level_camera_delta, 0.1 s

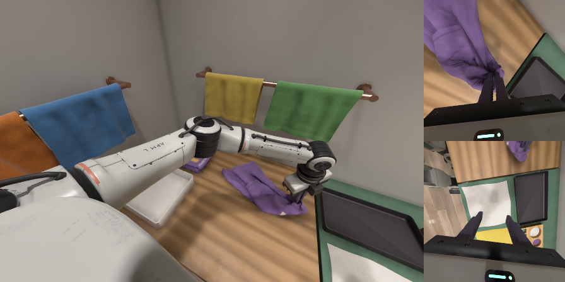R 453 342 8, 0 99 12, 70 -9 71, 69. L 323 507 292, 20 97 10, 93 -22 28, 7. Base. Head 35 38. Camera 1355, 0 62 79, 100 0 0

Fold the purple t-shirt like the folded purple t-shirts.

R500500500500500500500 L490502481500515502497 B500500500
